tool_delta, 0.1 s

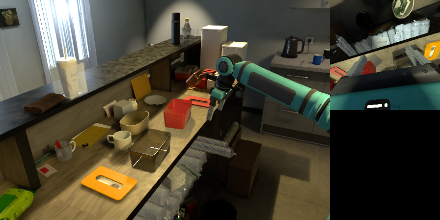R 212 505 1037, -18 98 11, -54 -1 -84, 110. Base. Camera 774, -1 43 90, 100 2 0

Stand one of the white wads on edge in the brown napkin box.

R497430486503494510500
